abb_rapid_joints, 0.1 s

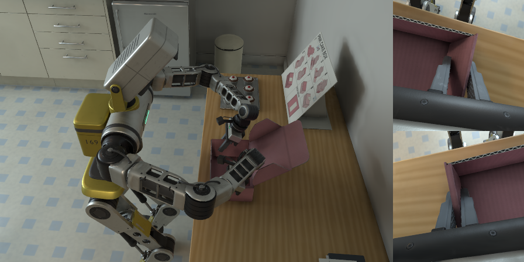R joints 89 26 -103 85 -65 94 -125, 385 -112 49, -49 -2 -87, -4 100 0, 9. L joints 74 32 -80 91 102 -104 64, 377 121 52, -46 -4 -88, -5 100 -2, 24. Torso joints 368. Base. Camera 377 -956 1140, -7 73 -68, 100 9 -1
T_ROB_R: MoveAbsJ [89.4,26.2,-102.7,85.0,-65.1,94.2,-125.4], vmax, fine, tool0;
T_ROB_R: g_MoveTo 8.7;
T_ROB_L: MoveAbsJ [74.2,32.0,-80.1,91.2,102.0,-103.7,63.8], vmax, fine, tool0;
T_ROB_L: g_MoveTo 23.7;
Set_torso [367.9];
Set_base [0.0,0.0,0.0];

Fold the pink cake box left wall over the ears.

T_ROB_R: MoveAbsJ [89.1,26.3,-102.7,84.8,-64.9,94.2,-125.7], vmax, fine, tool0;
T_ROB_R: g_MoveTo 5.7;
T_ROB_L: MoveAbsJ [74.8,32.0,-82.6,90.5,103.6,-104.1,63.1], vmax, fine, tool0;
T_ROB_L: g_MoveTo 14.5;
Set_base [-0.1,0.0,0.0];
